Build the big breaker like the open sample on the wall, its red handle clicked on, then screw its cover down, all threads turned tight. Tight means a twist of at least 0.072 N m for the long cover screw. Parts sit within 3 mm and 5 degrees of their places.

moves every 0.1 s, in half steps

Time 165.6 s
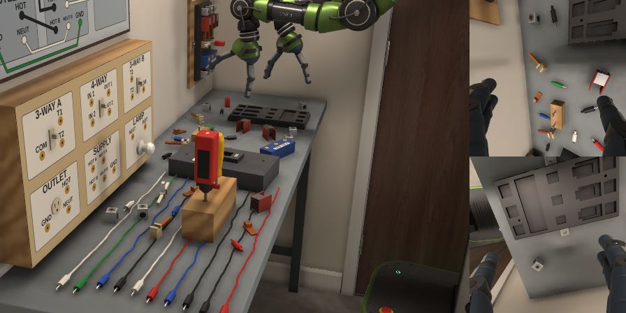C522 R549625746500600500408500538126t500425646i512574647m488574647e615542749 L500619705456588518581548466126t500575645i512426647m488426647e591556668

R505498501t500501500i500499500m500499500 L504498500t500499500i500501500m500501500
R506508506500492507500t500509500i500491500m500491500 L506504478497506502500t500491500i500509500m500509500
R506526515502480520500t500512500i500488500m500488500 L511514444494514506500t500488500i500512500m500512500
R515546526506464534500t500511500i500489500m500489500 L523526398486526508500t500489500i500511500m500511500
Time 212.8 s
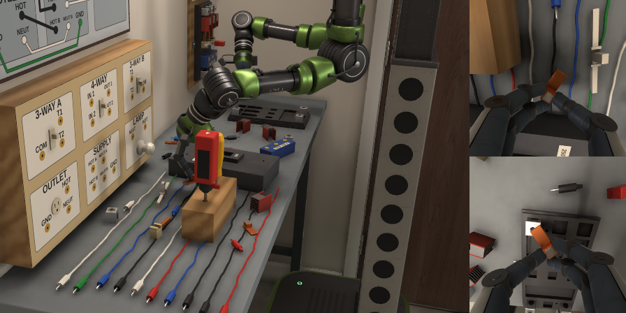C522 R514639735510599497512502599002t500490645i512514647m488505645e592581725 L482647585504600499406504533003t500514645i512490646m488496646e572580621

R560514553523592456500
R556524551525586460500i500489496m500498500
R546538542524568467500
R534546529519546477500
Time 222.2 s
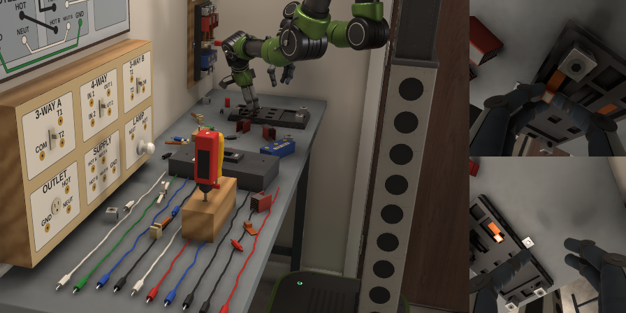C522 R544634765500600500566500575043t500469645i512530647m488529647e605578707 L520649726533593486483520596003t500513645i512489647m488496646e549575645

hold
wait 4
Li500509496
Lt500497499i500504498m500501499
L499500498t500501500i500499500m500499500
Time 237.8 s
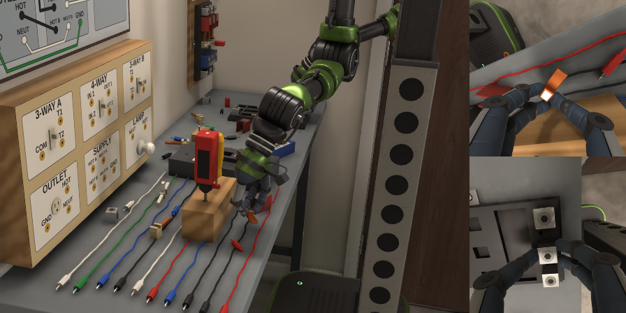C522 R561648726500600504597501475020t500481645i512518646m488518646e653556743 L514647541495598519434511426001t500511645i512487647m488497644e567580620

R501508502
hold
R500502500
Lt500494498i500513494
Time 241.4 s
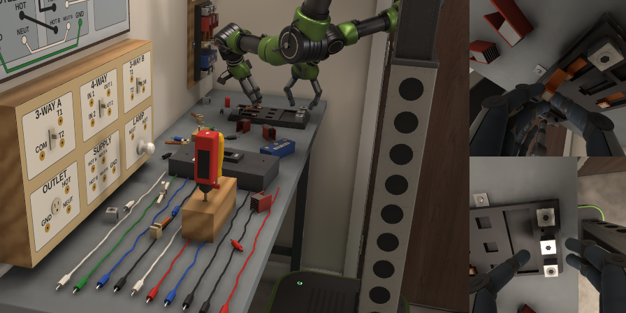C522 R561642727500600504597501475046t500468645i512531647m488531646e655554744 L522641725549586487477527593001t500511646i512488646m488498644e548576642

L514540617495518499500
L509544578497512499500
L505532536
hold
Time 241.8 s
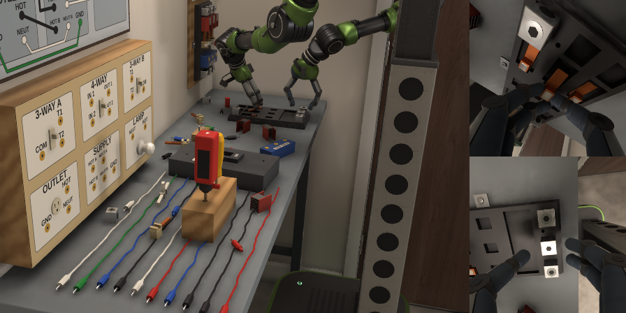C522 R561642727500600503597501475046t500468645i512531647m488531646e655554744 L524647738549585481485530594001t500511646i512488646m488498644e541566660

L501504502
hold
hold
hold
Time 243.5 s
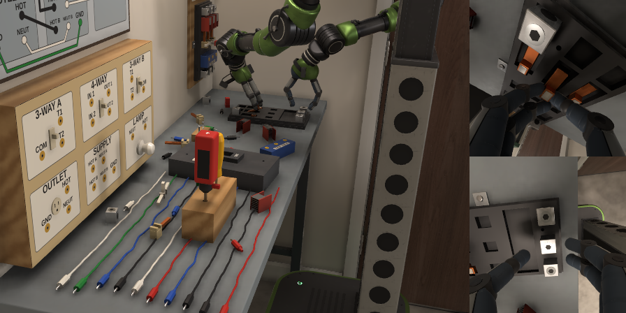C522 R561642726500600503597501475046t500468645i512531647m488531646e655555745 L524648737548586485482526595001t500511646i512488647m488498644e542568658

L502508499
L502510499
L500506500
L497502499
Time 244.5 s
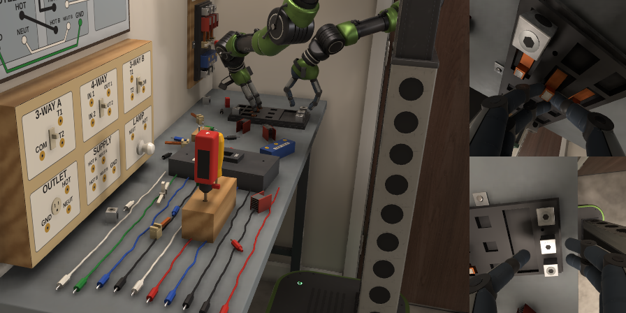C522 R561642726500600503597501475046t500468645i512531647m488531646e655555745 L523649737549586485483526595001t500511646i512487647m488498644e541567659

Lt500501500i500499500m500499500
Lt500503500i500498500m500498500
Lt500504500i500497500m500496500
L501498497t500505500m500496500
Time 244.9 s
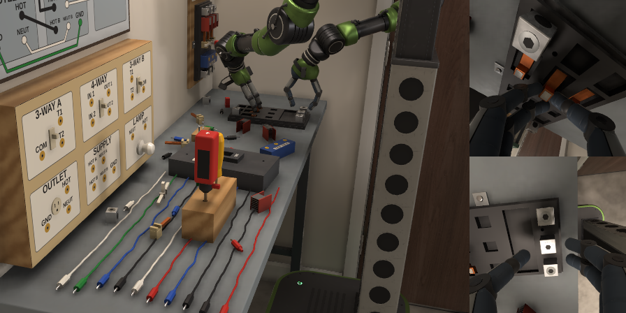C522 R561642726500600503597501475046t500468645i512531647m488531646e655555745 L523650737548586485483526595005t500512645i512484647m488496644e541567659

L501490497i500498499
L502478499t500505501m500498500
L502464499t500504501i500501500
L503456498t500501500i500502500m500495501
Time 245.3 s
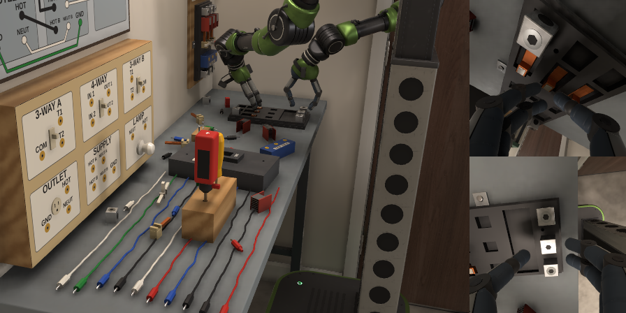C522 R561642727500600503597501475046t500468645i512531647m488531646e655555745 L523647737548586485482526595012t500517646i512483646m488493644e541568658

L502464496m500494502
L501478497t500499500m500494502
Lm500496502
hold
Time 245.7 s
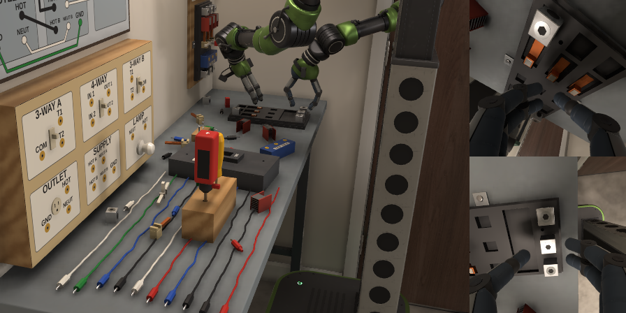C522 R561642726500600503597501475046t500468645i512531647m488531646e655555745 L523642737548586485482526595014t500516645i512485646m488487646e542568657

hold
Lm500499500
L498490489501504502500t500508500i500492500m500491500
L495472475508510505500t500513500i500487500m500486500
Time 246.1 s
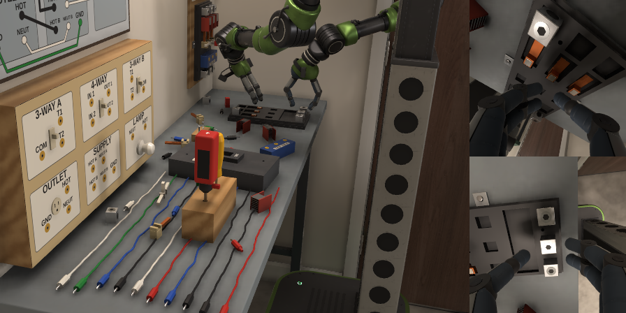C522 R561642727500600503597501475046t500468645i512531647m488531646e655555745 L523642737548586485483526595016t500518646i512484646m488484646e542568657

R500488496 L483462445517526513500t500512500m500487500
R492466491500502500500 L471460405529546525500
R469452479500506500500 L461470372536562532500
R431452459499512498500 L454478353537574538500
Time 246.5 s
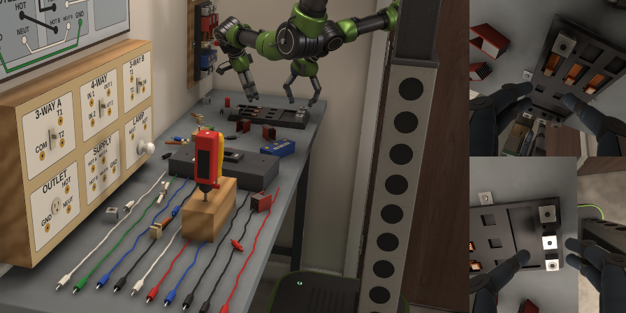C522 R560638726500600503597501474046t500468645i512531647m488531646e654555746 L518637725535593488501512599040t500529646i512472646m488472647e548575643

R395466441497518499500 L451488348534580541500
R375486430496522498500 L451494348527582542500
R365500427496524498500 L450498350520582542500
R364510425496524498500 L451498352516582542500
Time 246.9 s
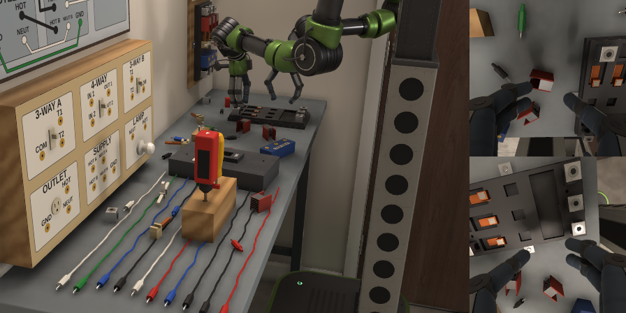C522 R541635716501600501593500464046t500468645i512531647m488531646e635568744 L509635701509600495543500590041t500529646i512472646m488472647e558580626

R365516427496522498500 L452500354510580543500
R371524428497522499500 L455502354505578544500
R390534440497518499500 L457504358500576542500
R422546456498514501500 L458504360494574541500
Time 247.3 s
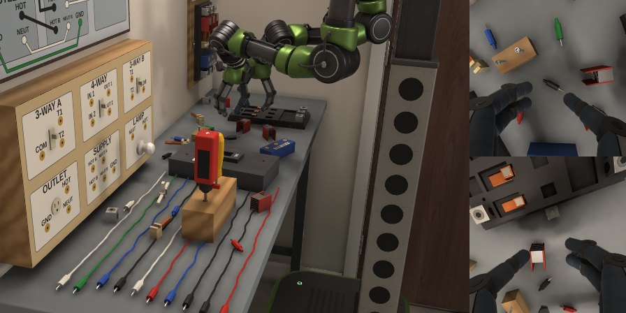C522 R519639704502600499588498452046t500468645i512531647m488531646e611578733 L501635677484599503577511563041t500529646i512472646m488472647e568580616

R457544475 L458504364490570538500
R482530490500504500500 L459502369487568536500
L460502370483566534500
L460502370480566528500
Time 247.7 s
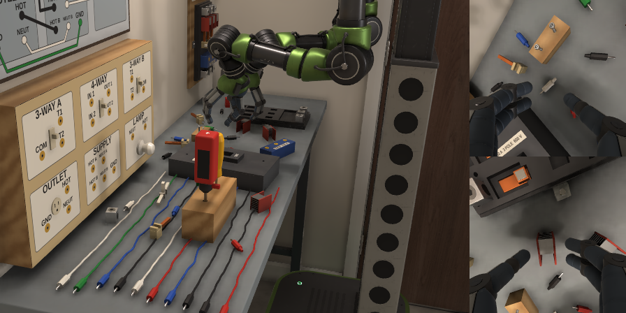C522 R514644701503600499586497449046t500468645i512531647m488531646e605580730 L493636655465593508591531529041t500529646i512472646m488472647e576580613

L459502369477564523500
L456502368476562519500
L455502366474562515500
L455502366471562510500
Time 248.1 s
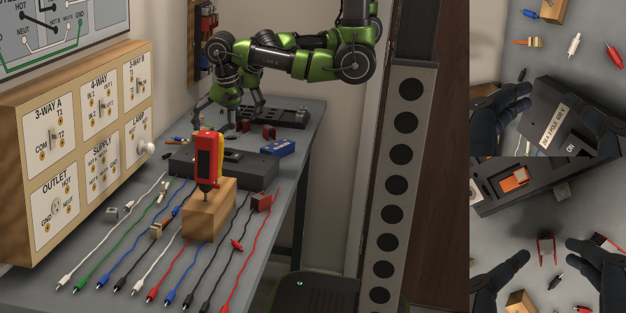C522 R514644701503600499586497449046t500468645i512531647m488531646e605580730 L486636634457590512590544491041t500529646i512472646m488472647e579580615

L454500364470564504500
L454500360469564500500
L453500356471566494500
L450502350469570488500
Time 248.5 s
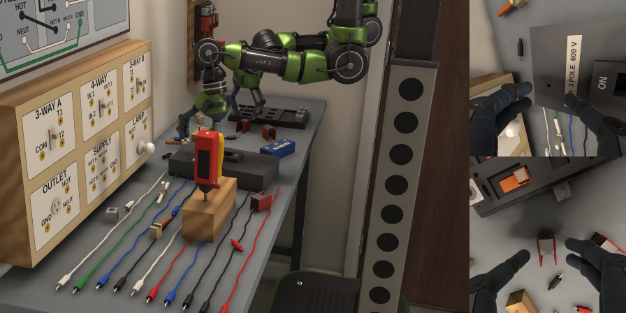C522 R514644701503600499586497449046t500468645i512531647m488531646e605580730 L478636612461591514579541454041t500529646i512472646m488472647e572580618

L450502346469572483500
L449504344472576480500
L448504342474576476500
L447504341477578474500
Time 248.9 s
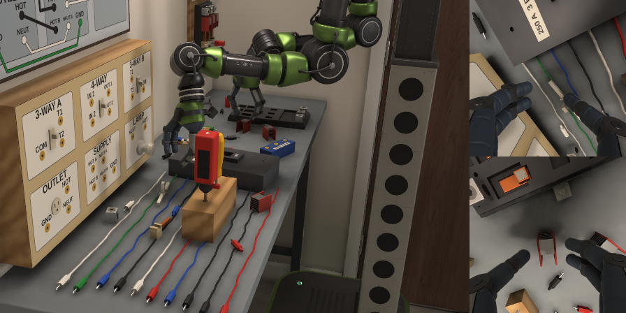C522 R514644701503600499586497449046t500468645i512531647m488531646e605580730 L470637587476596513555525420041t500529646i512472646m488472647e557580615

L449504340481578472500
L452506338486578473500
L459508338488580477500
L470512336489580481500
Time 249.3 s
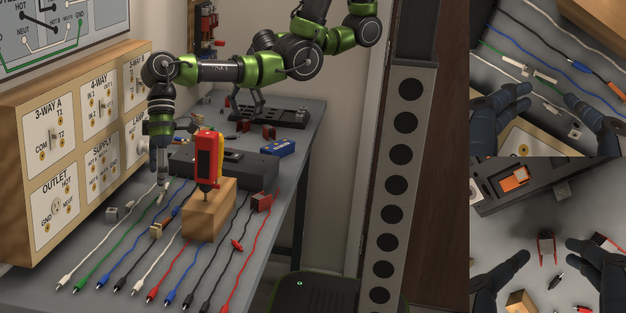C522 R514644701503600499586497449046t500468645i512531647m488531646e605580730 L462639561497599512517513402041t500529646i512472646m488472647e540576606

L490516338489578490500
L512520341488574500500
L527526363488564507500
L534532393488550512500
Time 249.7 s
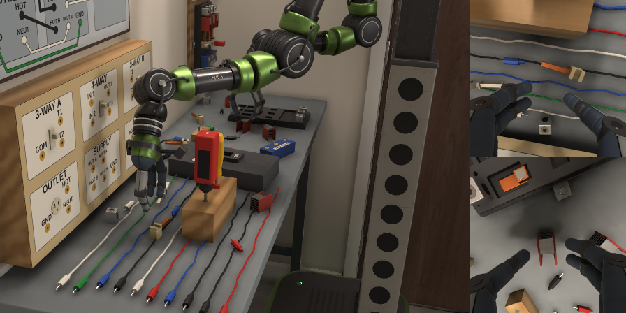C522 R514644701503600499586497449046t500468645i512531647m488531646e605580730 L462642535504600507476508403041t500529646i512472646m488472647e535573596

L527530432490532511500
L516522465
L506508487
hold
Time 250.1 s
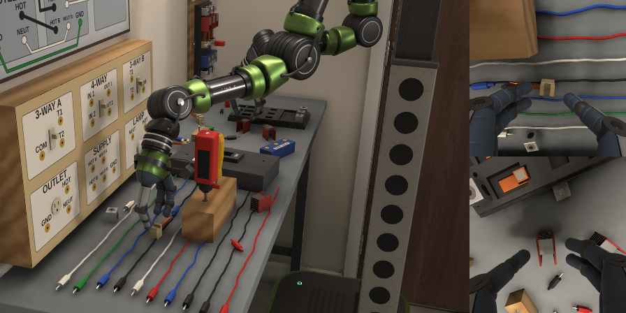C522 R514644701503600499586497449046t500468645i512531647m488531646e605580730 L465646527501600503462503407041t500529646i512472646m488472647e537573594

hold
hold
L503498501
hold
R504498502 L504498502
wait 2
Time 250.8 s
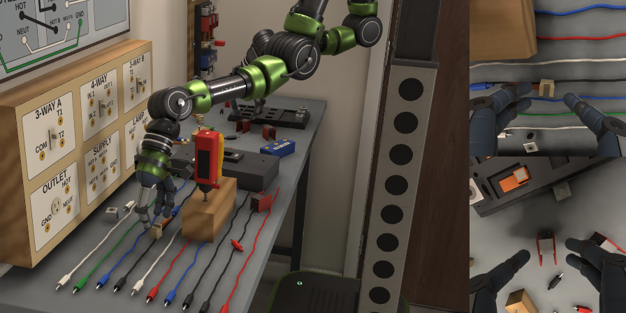C522 R514644701503600499586497449046t500468645i512531647m488531646e605580730 L465646527501600502462502407041t500529646i512472646m488472647e538573595

hold
R502510503t500504500i500496500m500496500 L502508503t500495500i500504500m500504500
R503520505t500505500i500495500m500495500 L503518505m500505500
R503530505t500505500i500495500 L503528505t500495500i500505500m500505500
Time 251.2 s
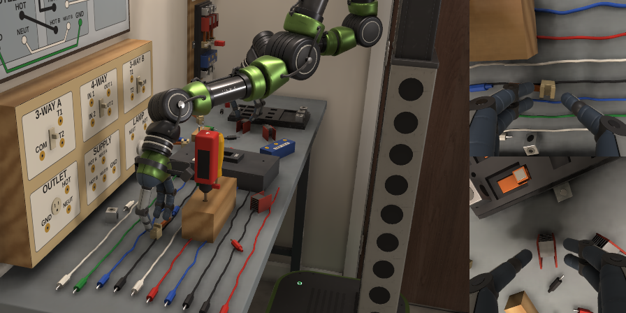C522 R514646701502600499586497449039t500472645i512527647m488528646e605580730 L465648527501600502462503407034t500526646i512475646m488475647e538573595

R502530503t500505500i500495500m500495500 L503530505t500495500i500504500m500505500
R502522503t500505500i500495500m500495500 L502520503t500495500i500504500m500505500
Rt500505500i500495500m500495500 Lt500495500i500504500m500505500
Rt500505500i500495500m500495500 L503502501t500495500i500504500m500505500
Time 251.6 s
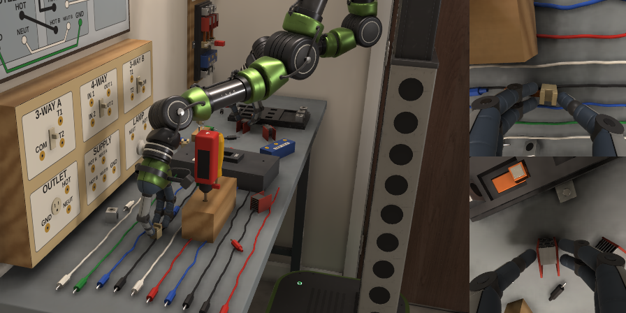C522 R514650702503600499586497449028t500477645i512522647m488522646e605580730 L465652527501600503462503407023t500520646i512479646m488480647e537573594

R503500501t500505500i500495500m500495500 Lt500495500i500504500m500505500
Rt500505500i500495500m500495500 L503498501t500495500i500504500m500505500
Rt500501500i500499500m500499500 Lt500500499i500504500m500500499
Rt500504498i500497499m500498499 Lt500497498i500501499m500502499
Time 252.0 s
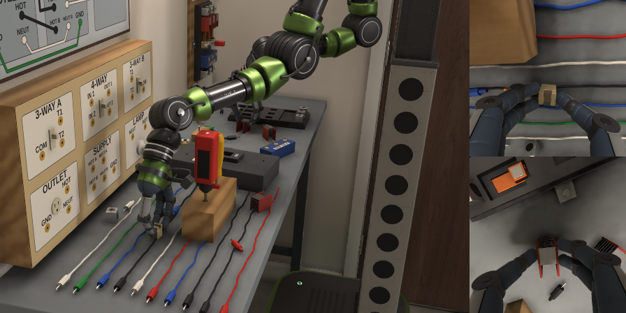C522 R514650702502600499586497449024t500479646i512520647m488520647e605580730 L465652527501600502462503407019t500519646i512482647m488482647e537573594

R503498501t500508497i500495498m500495498 Lt500493497i500503498m500504498
R503490501t500509497i500493498m500494498 Lt500490497i500505498m500507498
R503478501 L503496501i500506498
R501462502i500493498m500493498 L503488501m500508498
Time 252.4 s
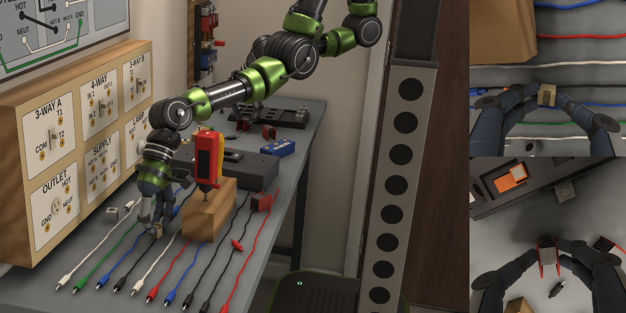C522 R514648701502600499586497449023t500480645i512520647m488520646e605580730 L465652527501600502462502407017t500516645i512481646m488482646e537573594

R501454502 L503476501i500507498
R501462502 L503460501
R504478502 L501452502
L501460502
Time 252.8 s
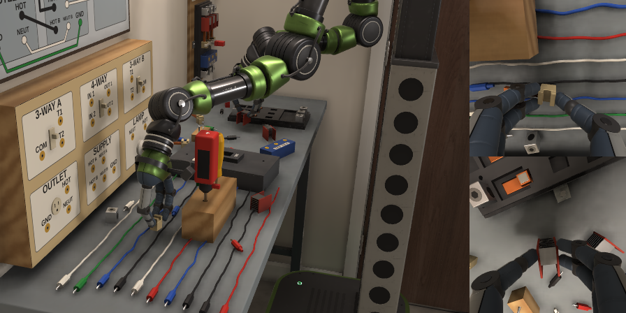C522 R514642702502600499586497449023t500480645i512520647m488520646e605579730 L465646527500600502462502407017t500516645i512482646m488483647e538573595

hold
L504490502
hold
hold
hold
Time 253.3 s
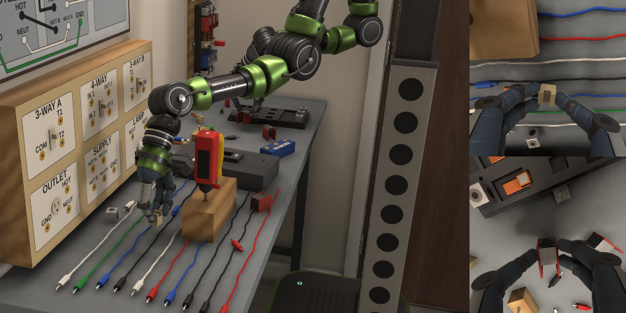C522 R514642702503600499586497449023t500480645i512520647m488520646e606579731 L465644527501600502462503407017t500516645i512482646m488483647e538574595

R503478505499512503500
R503462510501528506500
R507456519503556512500
R511466526503578517500
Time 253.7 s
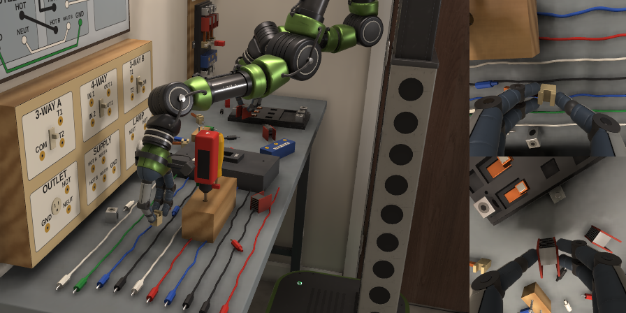C522 R514637703498600499575501434023t500480645i512520647m488520646e606579731 L465644527501600502462502407017t500516645i512482646m488483647e538574595

R512478532501596521500
R513486534499602522500
R512490535494606522500
R513494537491606524500
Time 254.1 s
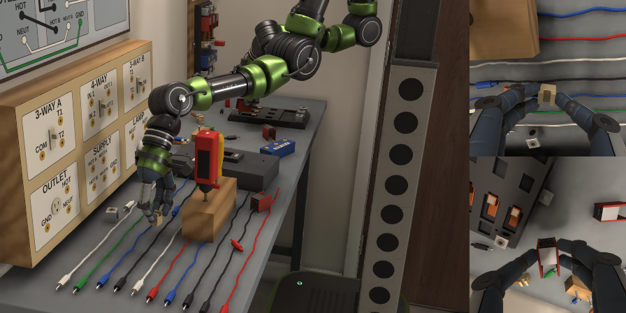C522 R516635709487599502526506404023t500480645i512520647m488520646e605580731 L465644527501600502462503407017t500516645i512482646m488483647e538574595

R511498538486604527500
R512502539482602529500
R512504539478602529500
R511504542473600528500
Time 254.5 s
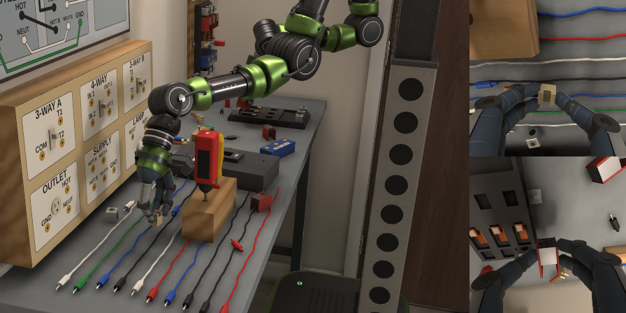C522 R517635715472596504468495405023t500480645i512520647m488520646e606579730 L465644527501600502462502407017t500516645i512482646m488483647e538574595

R511504542470600527500
R510504540466598525500
R508504542463600524500
R508504542461600521500
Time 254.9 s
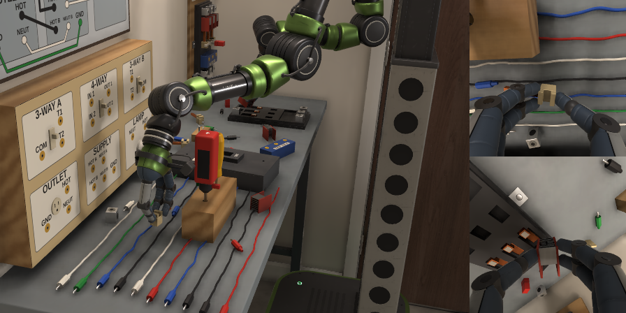C522 R518636721461592505425471440023t500480645i512520647m488520646e610579729 L465644527501600502462503407017t500516645i512482646m488483647e538574595

R508502542461600516500
R507500540459598513500
R506498538460598510500
R505498539459600506500
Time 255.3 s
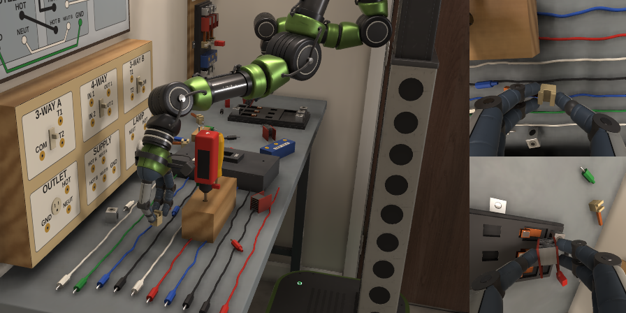C522 R519636728457590507410457497023t500480645i512520647m488520646e613578725 L465644527501600502462502407017t500516645i512482646m488483647e538574595

R505496539460600503500
R503496540461600500500
R503496540460600496500
R503496540461600493500
